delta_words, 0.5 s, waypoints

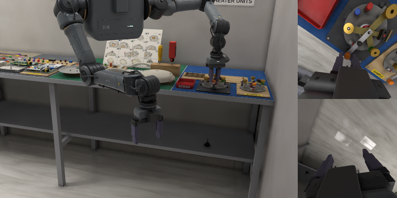R 4 534 1059, 0 100 0, -86 0 -50, 94. L 372 458 1632, 0 100 1, 97 0 23, 27. Base. Camera 531, 1 34 94, 100 -2 0

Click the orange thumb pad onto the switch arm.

R right 0 L left 1 up 13 away 1 B500500500
